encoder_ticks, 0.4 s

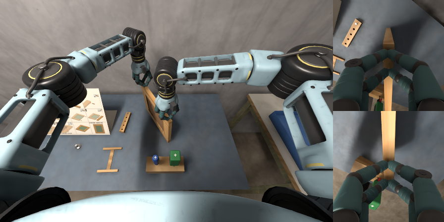R joints 98 18 -102 101 -84 80 -40, 414 -2 279, 0 0 -100, 52 -85 0, 0, tips 19 -7 130, 19 6 129, -19 6 130, -19 -7 130. L joints 89 12 -93 45 -89 87 -26, 618 122 279, 0 0 -100, 52 -85 0, 0, tips 19 4 130, 19 -7 130, -19 -5 130, -19 6 130. Torso joints 830. Base. Head 0 55. Camera 127 0 719, 57 0 -82, 0 -100 0
3169,2250,890,3193,1094,2956,1595,0,19,-7,130,19,6,129,-19,6,130,-19,-7,130,3063,2183,996,2560,1039,3040,1756,0,19,4,130,19,-7,130,-19,-5,130,-19,6,130,830,0,0,2048,2047,2675

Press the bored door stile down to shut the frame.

3161,2252,884,3191,1086,2949,1592,0,19,9,121,19,-17,115,-19,-17,114,-19,17,114,3058,2177,994,2550,1038,3034,1753,0,19,4,130,19,-6,129,-19,-5,129,-19,6,129,830,0,0,2048,2049,2675
